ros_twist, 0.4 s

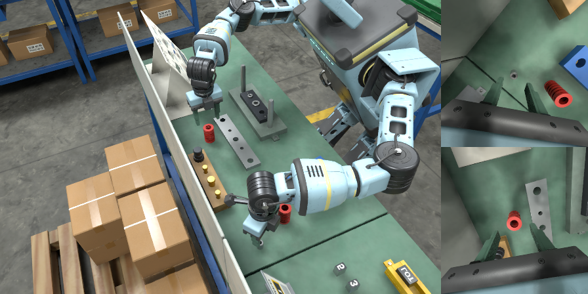R 592 23 960, 0 0 -100, -99 -11 0, 63. L 564 483 922, 0 0 -100, -77 -64 0, 46. Base. Camera 744 922 1811, -14 -66 -74, -96 28 -7

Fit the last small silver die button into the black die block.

right_twist: {linear: {x: 0.000, y: -0.001, z: -0.012}, angular: {x: 0.00, y: 0.00, z: 0.01}}
right_gripper: {position: 0.063}
left_twist: {linear: {x: 0.003, y: 0.002, z: -0.014}, angular: {x: 0.00, y: 0.00, z: 0.00}}
left_gripper: {position: 0.046}
cmd_vel: {linear: {x: 0.000, y: 0.000}, angular: {z: 0.000}}
